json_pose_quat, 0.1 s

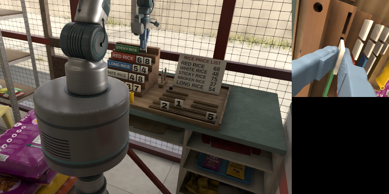R 605 36 241, -1 0 -100, -100 -2 1, 5. Base. Camera -620 -513 594, 82 35 -45, 41 -91 5
{"arm": {"position": [0.605, 0.036, 0.241], "rotation": [0.002, 0.714, -0.700, -0.005], "gripper": 0.005}, "base": [0.000, 0.000, 0.000]}

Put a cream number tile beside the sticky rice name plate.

{"arm": {"position": [0.605, 0.036, 0.231], "rotation": [0.000, 0.714, -0.700, -0.004], "gripper": 0.000}}
